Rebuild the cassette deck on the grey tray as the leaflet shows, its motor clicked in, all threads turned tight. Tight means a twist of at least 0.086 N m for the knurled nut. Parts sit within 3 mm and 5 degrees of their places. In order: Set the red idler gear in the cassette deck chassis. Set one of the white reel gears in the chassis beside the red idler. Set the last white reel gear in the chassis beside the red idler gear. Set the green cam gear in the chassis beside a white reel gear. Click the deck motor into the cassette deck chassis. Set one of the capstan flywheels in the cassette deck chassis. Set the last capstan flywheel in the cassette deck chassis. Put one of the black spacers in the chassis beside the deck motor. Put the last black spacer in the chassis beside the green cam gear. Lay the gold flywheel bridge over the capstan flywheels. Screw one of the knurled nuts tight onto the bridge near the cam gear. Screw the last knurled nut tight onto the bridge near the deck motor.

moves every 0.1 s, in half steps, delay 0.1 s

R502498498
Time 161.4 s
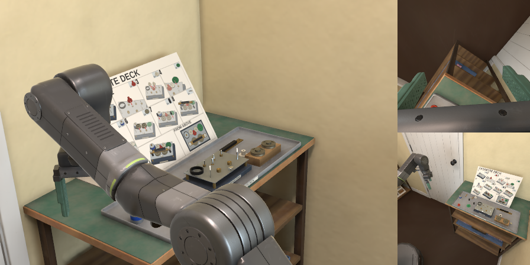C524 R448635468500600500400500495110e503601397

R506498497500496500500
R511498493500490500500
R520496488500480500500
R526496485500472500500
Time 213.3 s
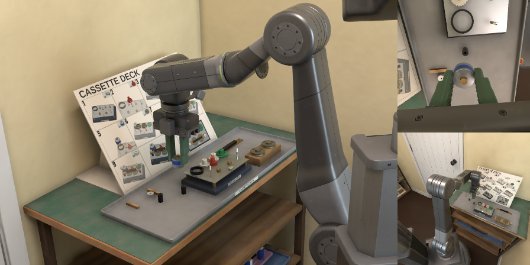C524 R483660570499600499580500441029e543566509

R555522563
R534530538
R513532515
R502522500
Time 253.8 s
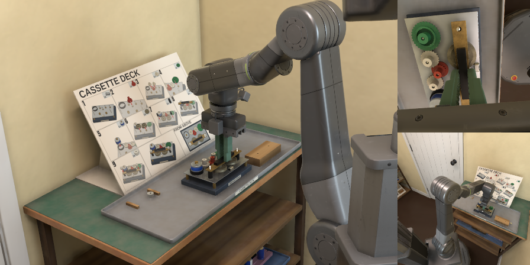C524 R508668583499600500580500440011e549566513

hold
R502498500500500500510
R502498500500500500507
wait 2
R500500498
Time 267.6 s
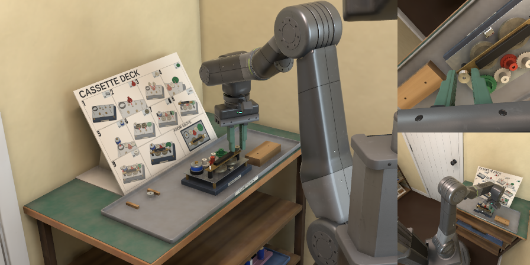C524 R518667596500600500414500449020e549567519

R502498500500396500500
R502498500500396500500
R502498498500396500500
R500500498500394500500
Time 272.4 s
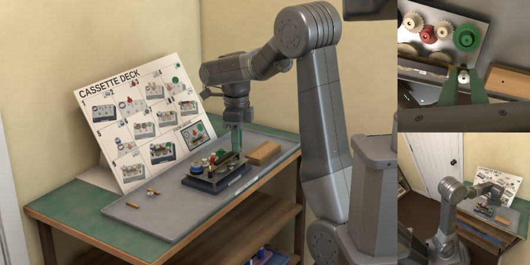C524 R518667596501600500547500588015e549567520

R502498498502560500500
R502498498502522500500
hold
hold
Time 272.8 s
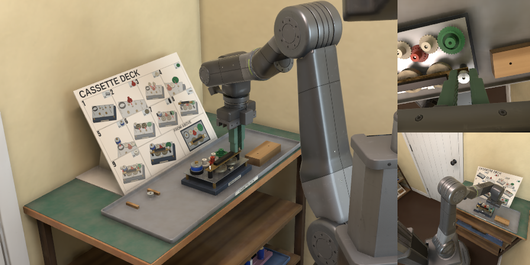C524 R518667596500600500569500572015e549567519

R502498498500498500510
R502498498500500500506
R502498498500500500500
hold
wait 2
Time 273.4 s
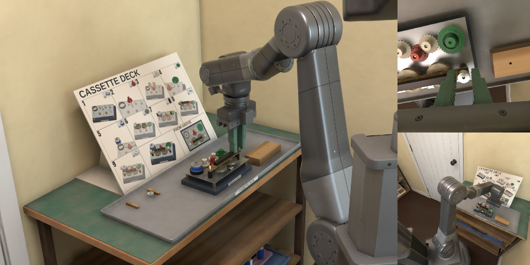C524 R518667596500600500569500572021e549567519

R500500500500494500500
R500500500500456500500
R500498500500416500500
R502498498500400500500
R502498498500396500500
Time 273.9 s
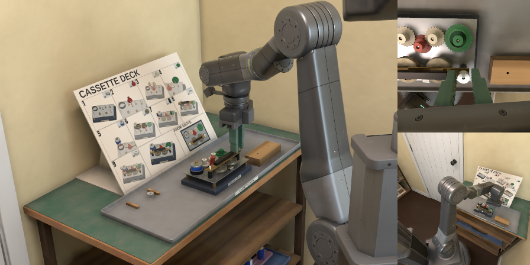C524 R518667596500600500534500594021e549567519

R500500498500396500500
R500500500500396500500
R502500498498396500500
R502498498500394500500
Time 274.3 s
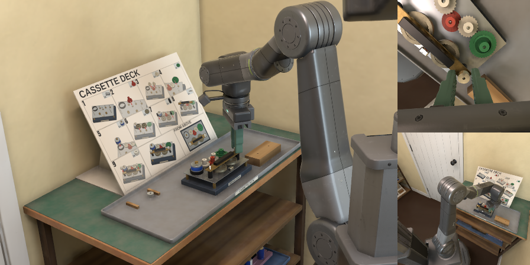C524 R518667596500600500458500591021e549567519

R500498500500394500500
R500498498500396498500
R502500498500396498500
R502498498500396500500
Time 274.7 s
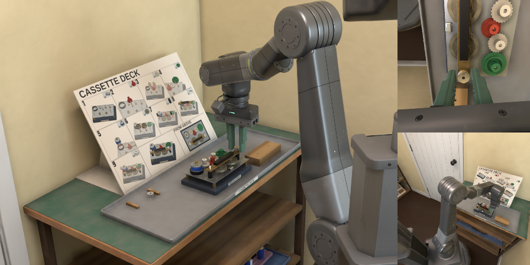C524 R518667596501600500406501534021e549567519

R502498500498396500500
R500498500500396500500
R500500500500396500500
R502498498500394500500
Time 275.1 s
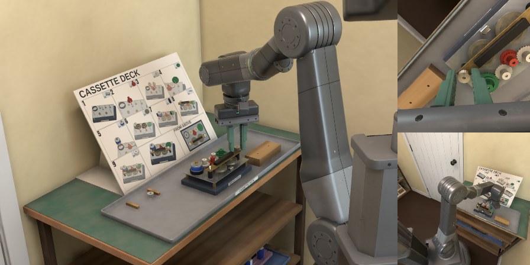C524 R518667596500600501409500458021e549567519

R502500498500394500500
R500500498500396500500
R500498498500396500500
R502498498500396500500
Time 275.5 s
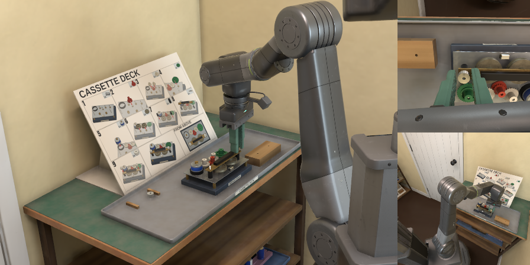C524 R518667596500600500466500406021e549567519

R502498498500396500500
R500500500500396498500
R500500500500394498500
R502498498500394500500
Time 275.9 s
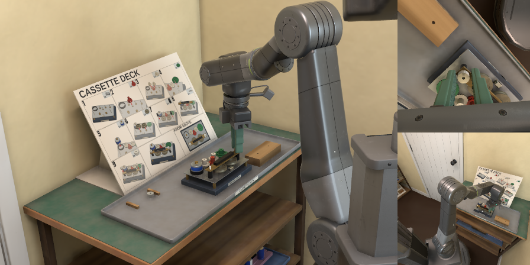C524 R518667596501600500542500409021e549567520

R502498498500396500500
R502498498500396500500
R500500500500396500500
R500498500500402500500
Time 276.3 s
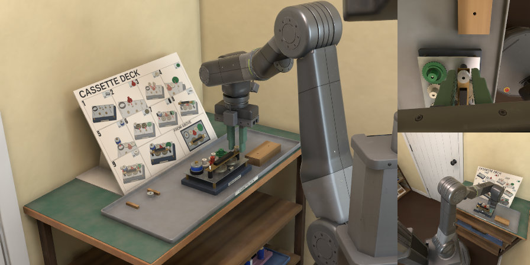C524 R518667596500600500594500466021e549567519

R500498498500438500500
R502498498
hold
R502500500500500500487
